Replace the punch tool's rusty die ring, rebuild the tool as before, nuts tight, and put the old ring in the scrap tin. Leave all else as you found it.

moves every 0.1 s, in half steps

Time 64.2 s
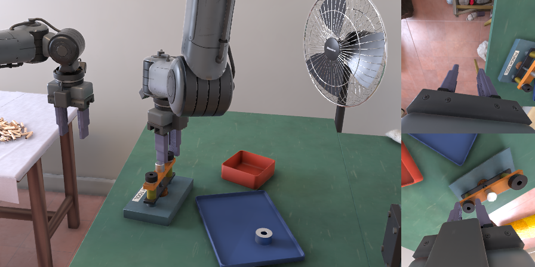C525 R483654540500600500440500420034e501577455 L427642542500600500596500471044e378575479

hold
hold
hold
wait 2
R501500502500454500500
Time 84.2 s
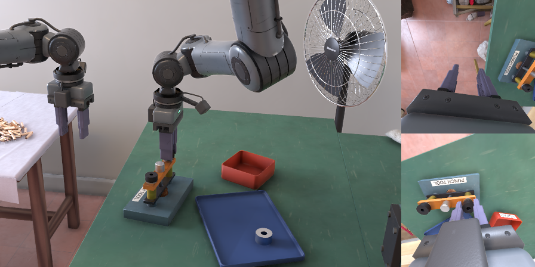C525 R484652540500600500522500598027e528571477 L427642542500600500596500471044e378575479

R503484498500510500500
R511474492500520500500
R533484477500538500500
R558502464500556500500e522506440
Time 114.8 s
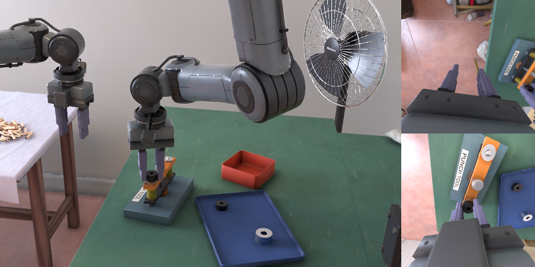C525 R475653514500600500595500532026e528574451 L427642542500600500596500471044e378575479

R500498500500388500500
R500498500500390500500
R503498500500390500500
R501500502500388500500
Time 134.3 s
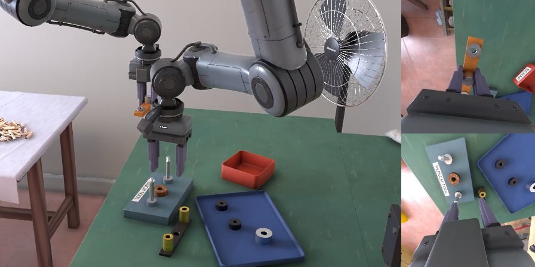C525 R483648515499600500596501471050e535572453 L467643593500600500596500471025e409560537

R471510585e456510574
R478518564
R489520536
R495516516
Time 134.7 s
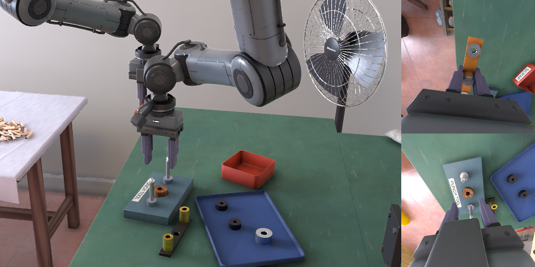C525 R479652527500600500596500471050e529573466 L467643593500600500596500471025e409560537

R500510503
hold
hold
hold
hold
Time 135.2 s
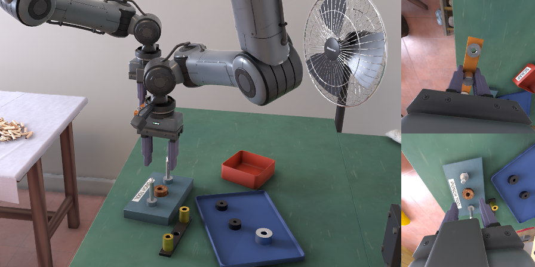C525 R479653527500600500596500471050e530573467 L467643593500600500596500471025e409560537

R500514500
R500530500
R500550500
R498562501
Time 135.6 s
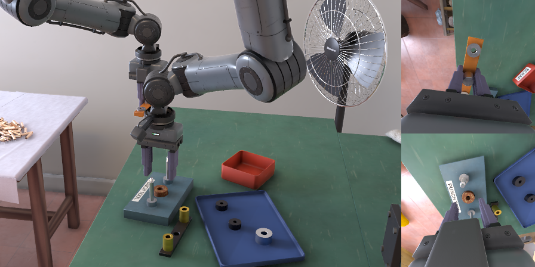C525 R479661527500600500596500471050e531572469 L467643593500600500596500471025e409560537

R501556502
R501542502
R500528500
R500518500
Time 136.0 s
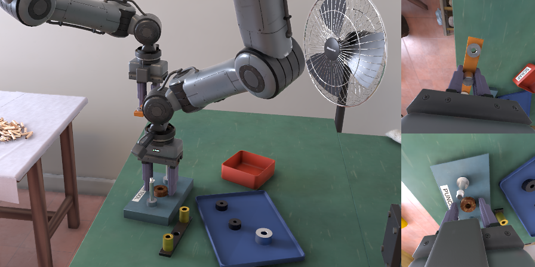C525 R479670527500600500596500471050e531572472 L467643593500600500596500471025e409560537

hold
hold
hold
R500500500500498500473
hold
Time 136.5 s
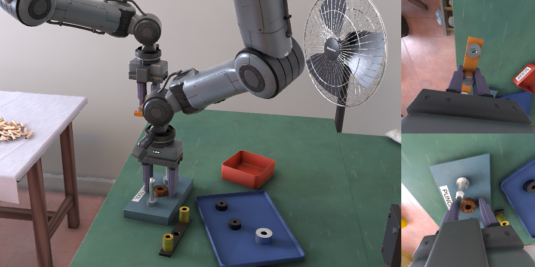C525 R479670527500600500596500472050e531572472 L467643593500600500596500471025e409560537

hold
hold
hold
hold
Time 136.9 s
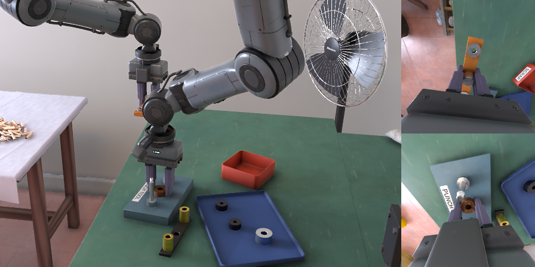C525 R479670527499600500596501472033e531572472 L467643593500600500596500471025e409560537

hold
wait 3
R500488500
R500474500
R501454502e506498491
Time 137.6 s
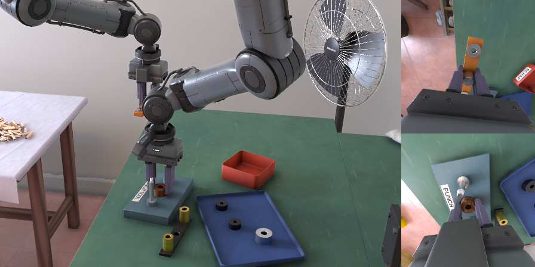C525 R479668526499600500596501472033e531572471 L467643593500600500596500471025e409560537

R501436502e502500486
R505420506e491508479
R514412509e475512477
R540432523
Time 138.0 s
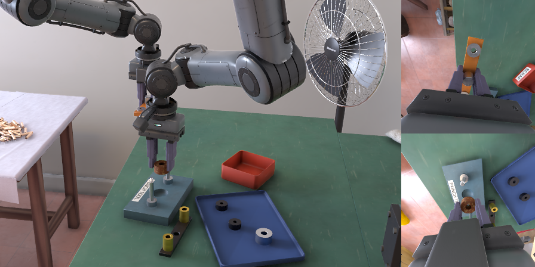C525 R481651527499600500596501472033e530573467 L467643592500600500596500471025e409560537

R562460538
R579490548
R586512553
R588524553
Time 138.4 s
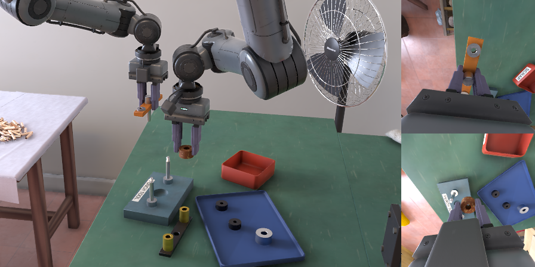C525 R497648537500600500596500472033e534571471 L467643593500600500596500471025e409559537

R588528553
R588528553
R588526553
R587526555
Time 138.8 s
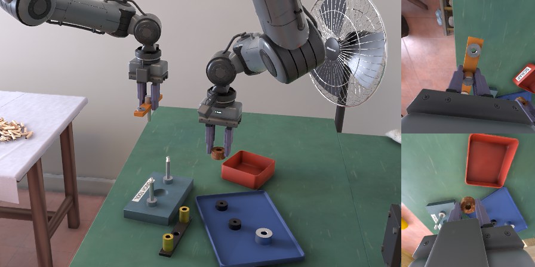C525 R516654549499600500596501472033e541566478 L467643593500600500596500471025e409559537

R584526552
R573522543
R555516533
R537510522
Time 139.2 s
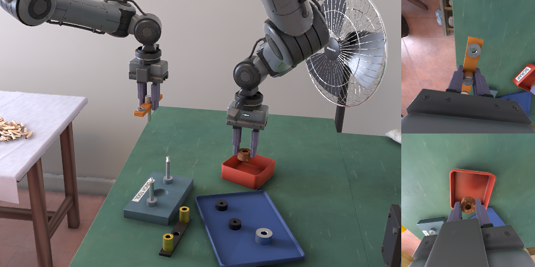C525 R533659558499600500596501472033e544561488 L467643593500600500596500471025e409559537

R520504513
R506502505
R501500502
hold
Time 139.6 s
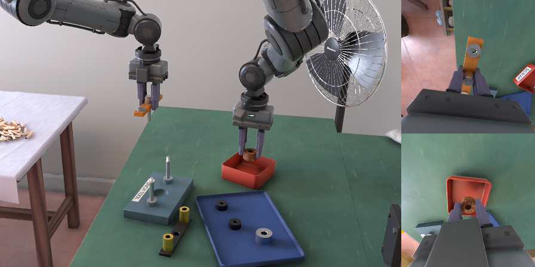C525 R535660560500600500596500472033e544560490 L467643593500600500596500471025e409559537

hold
hold
R500512503
R498526504
R498538504
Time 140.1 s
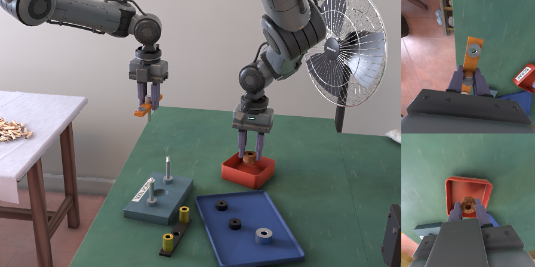C525 R535663560499600500596501472033e542560491 L467643593500600500596500471025e409559537

R501546504
R501540504
R501528502
R503518500
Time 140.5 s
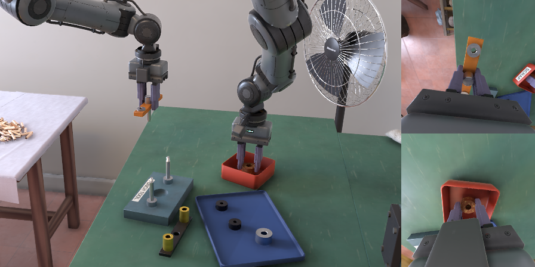C525 R535672560499600500596500472033e537559496 L467643593500600500596500471025e409559537

R500512500502500499513
R498506501
hold
hold
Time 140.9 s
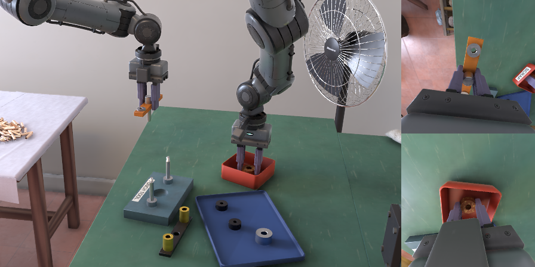C525 R535673561500600501596500472042e536559497 L467643593500600500596500471025e409559537

hold
hold
hold
hold
R500482500
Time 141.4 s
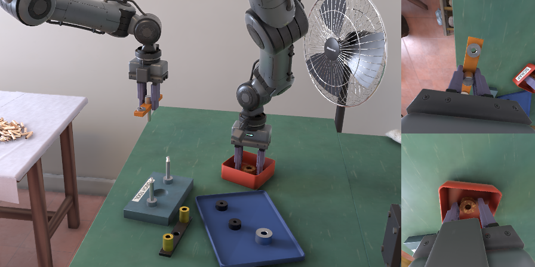C525 R535674560500600501596500472046e536559497 L467643593500600500596500471025e409559537

R500460500498502501504
R503438490e544502462
R502428476500500500500e552504446
R504442442
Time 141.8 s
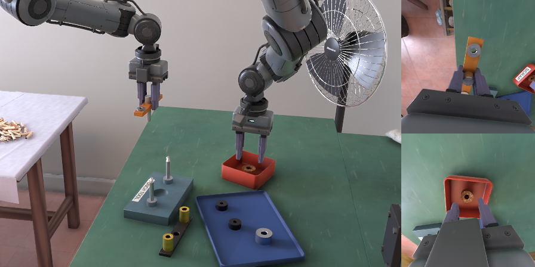C525 R535661558500600500596500472046e545560488 L467643593500600500596500471025e409559537

R502468413
R503494395
R502508390
R502516390
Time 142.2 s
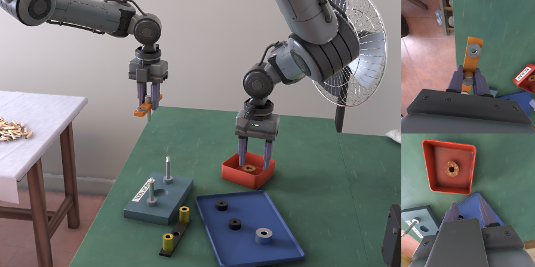C525 R536658537500600500596500472050e553562467 L467643593500600500596500471025e409559537

R502518390
R502516390
R504516389
R502516390e532466423
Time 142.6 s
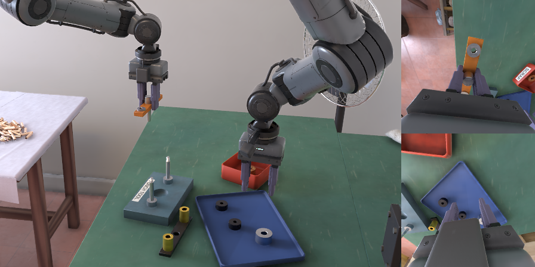C525 R536661512500600500596500472050e560559446 L467643593500600500596500471025e409559537

R502516393
R504514409
R503512428
R501506454
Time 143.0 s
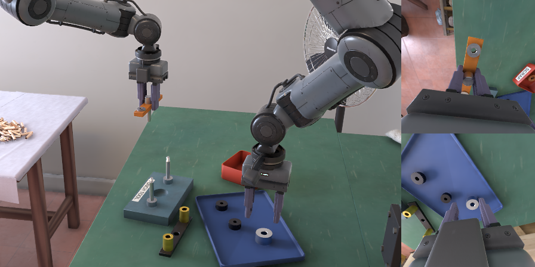C525 R537665492500600500596500472050e565551433 L467643592500600500596500471025e409559537

R501504474
hold
hold
hold
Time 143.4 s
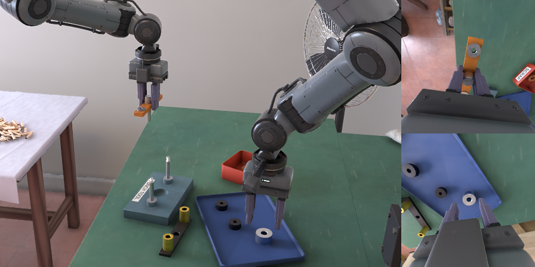C525 R537665489500600500596500472050e565550431 L467643593500600500596500471025e409559537

hold
hold
R503512500
R504524502
R504530502
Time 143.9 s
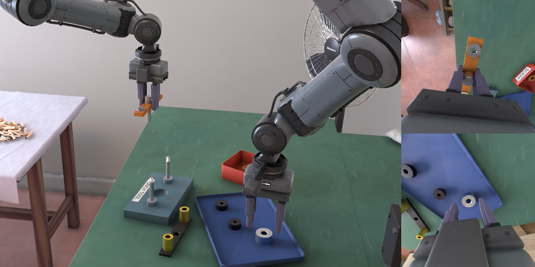C525 R537668488500600500596500472050e564551432 L467643593500600500596500471025e409559537

R502530503
R501522502
R500514500
hold
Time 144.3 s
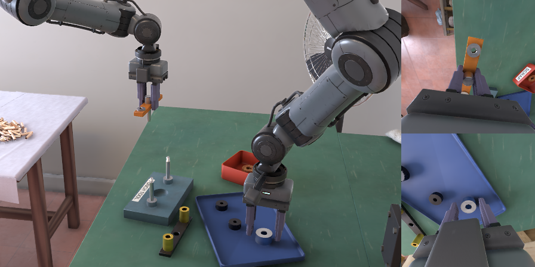C525 R538673489500600500596500472050e562554433 L467643593500600500596500471025e409559537

hold
R500500500500500500473
hold
hold
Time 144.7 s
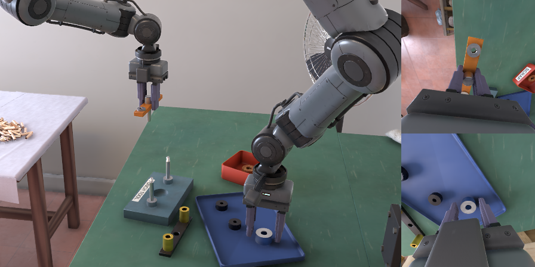C525 R538673489500600500596500472049e562554433 L467643593500600500596500471025e409559537

hold
hold
hold
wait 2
R498482501
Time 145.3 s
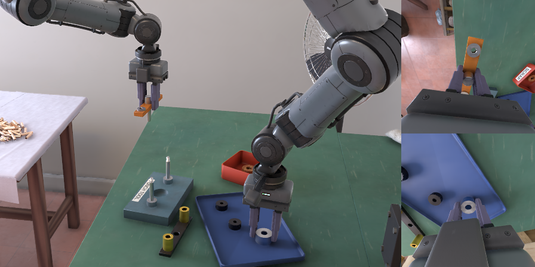C525 R538673489500600500596500472035e562554433 L467643593500600500596500471025e409559537

R495464504
R481448515
R461440527
R437452543
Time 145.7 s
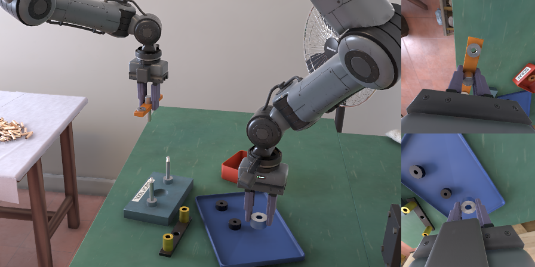C525 R533663491500600500596500472035e564552432 L467643592500600500596500471025e409559537

R420472553e467540533
R412488559e453550543
R412494559e442552546
R411498558e438548547
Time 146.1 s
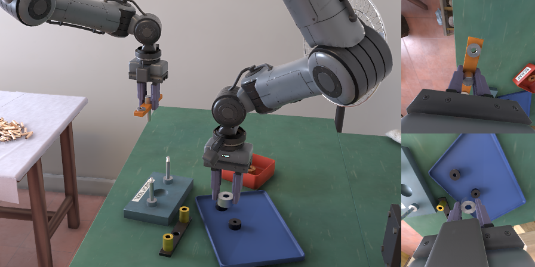C525 R515659504500600500596500472035e554562441 L467643593500600500596500471025e409560537

R411500558
R411498558
R411498558
R414502558
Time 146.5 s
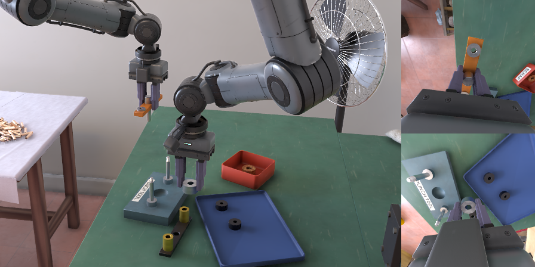C525 R495659516500600500596500472035e539571452 L467643593500600500596500471025e409559537

R417508556
R433520544
R455528529
R479526516
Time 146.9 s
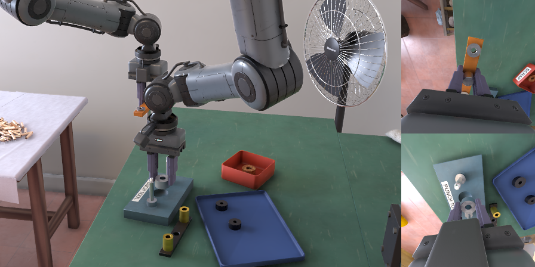C525 R480663526500600500596500472035e529574463 L467643593500600500596500471025e409559537

R494518505
hold
R503502500
hold
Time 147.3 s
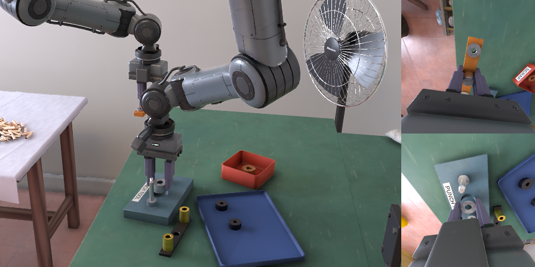C525 R479666527500600500596500472035e528573465 L467643593500600500596500471025e409559537

hold
hold
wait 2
R500502500
R498508501
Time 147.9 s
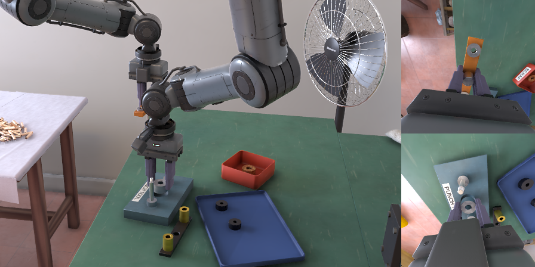C525 R480666527500600500596500472035e528573465 L467643593500600500596500471025e409559537

R498510501e504498512
R498510501
R502512499
R500514500
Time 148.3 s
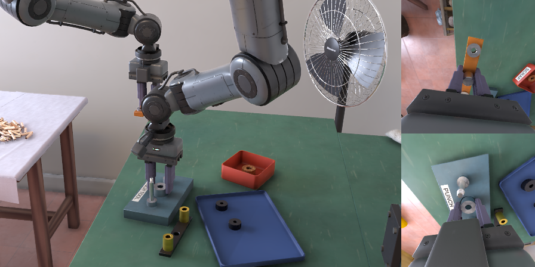C525 R479669527500600500596500472035e529573467 L467643593500600500596500471025e409560537

R500514500
R500512500
hold
hold
R500506500500500500511
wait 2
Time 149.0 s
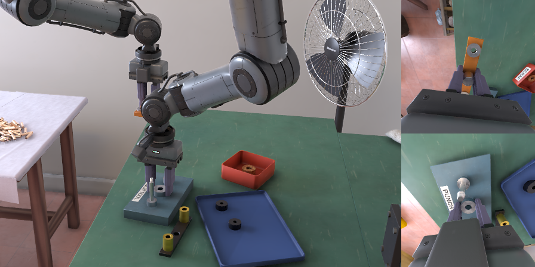C525 R479670527500600500596500472035e528573468 L467643593500600500596500471025e409560537

hold
hold
hold
R500498500
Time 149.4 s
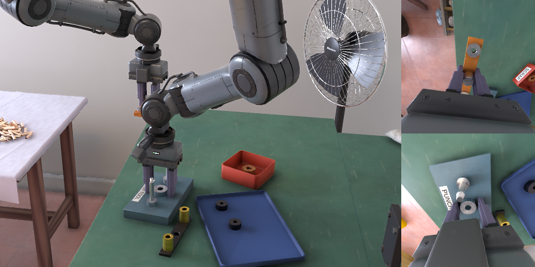C525 R479671527500600500596500472046e528573468 L467643593500600500596500471025e409560537

R500486500
R500466500
R498440501
R499420498
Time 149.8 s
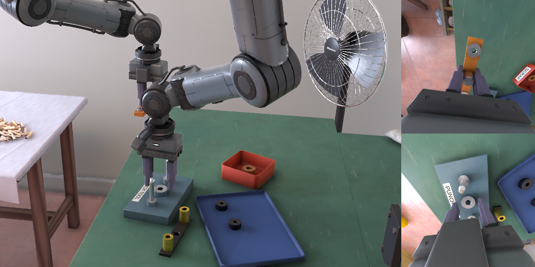C525 R479663527500600500596500472046e528574465 L467643593500600500596500471025e409560537

R503416488
R511424472
R520452447e486502432
R526484425e525492433
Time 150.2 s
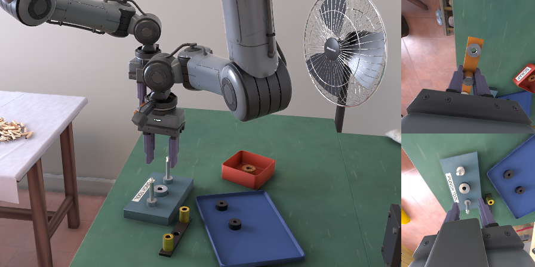C525 R481648520499600501596501472046e524575452 L467643593500600500596500471025e409559537

R531510411e565480440
R531528409e589468455
R529542413
R525548421
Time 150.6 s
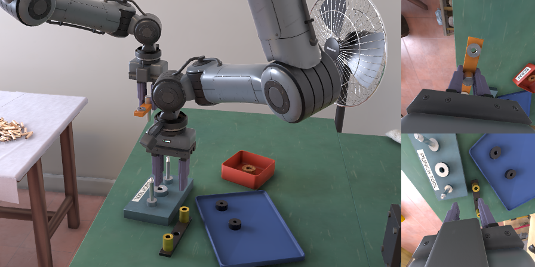C525 R488653501500600500596500472046e542569442 L467643593500600500596500471025e409559537

R519550443
R511548464
R505534486
R501520494
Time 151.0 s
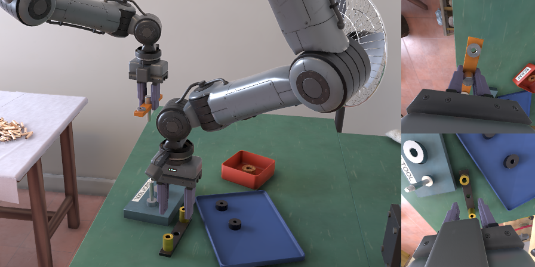C525 R491663492500600500596500472046e549565442 L467643593500600500596500471025e409559537

R502510499
hold
hold
hold
hold
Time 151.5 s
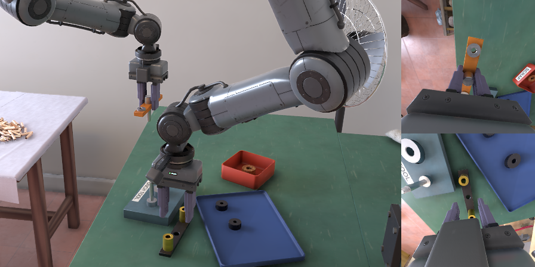C525 R491664491500600500596500472046e549565442 L467643593500600500596500471025e409559537

R501516502
R501534502
R501546502
R500548500
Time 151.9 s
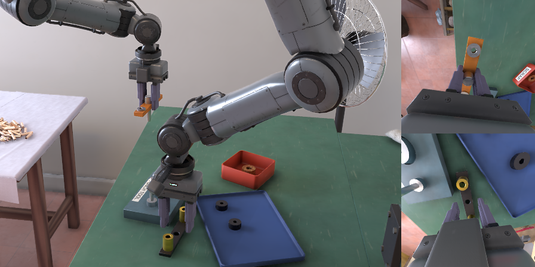C525 R491672492500600500596500472046e548566444 L467643593500600500596500471025e409559537

R500536500e492506519
R500522500
R501510502
hold
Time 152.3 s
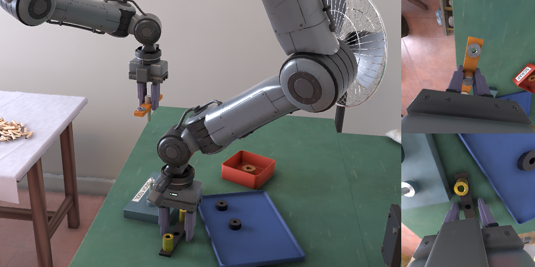C525 R491676492500600500596500472046e547567447 L467643593500600500596500471025e409559537

hold
R500500500500500500469
R500500500
hold
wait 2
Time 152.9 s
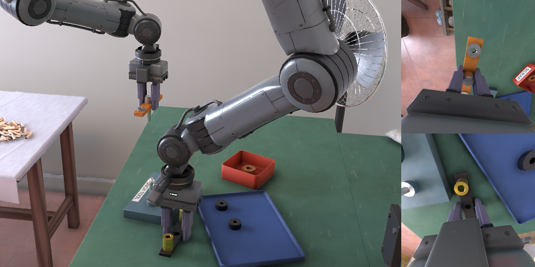C525 R491676492500600500596500472026e546567447 L467643593500600500596500471025e409559537

hold
hold
hold
R500488500
R501474502
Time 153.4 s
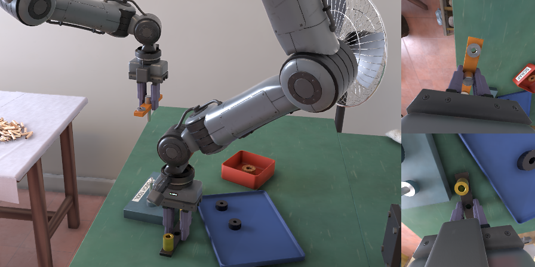C525 R491675491500600500596500472025e547567446 L467643593500600500596500471025e409559537

R500458503
R501446502
R500444500
R498450504
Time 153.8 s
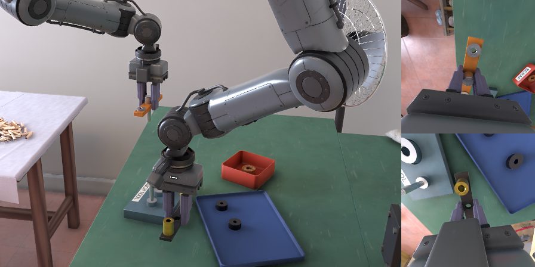C525 R491665492500600500596500472025e549565442 L467643593500600500596500471025e409559537

R497456510
R496460515
R493464520
R491466527e477512503
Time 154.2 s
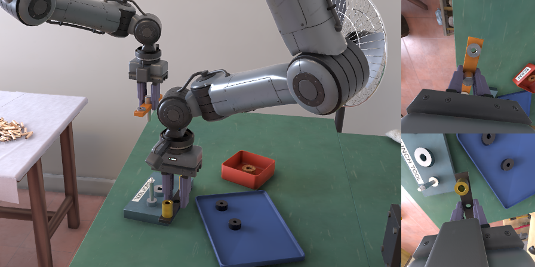C525 R490656494500600500596500472025e548565439 L467643593500600500596500471025e409559537

R487468535
R487470545
R481476555
R479480561
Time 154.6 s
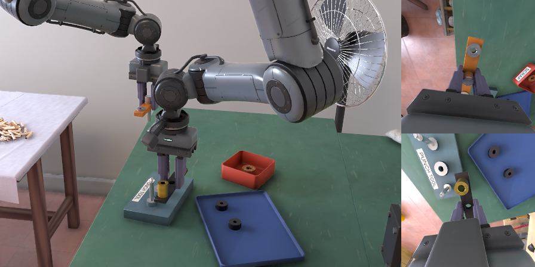C525 R487650504500600500596500472025e538570442 L467643592500600500596500471025e409559537

R480482563
R480486560
R481490555
R483492550
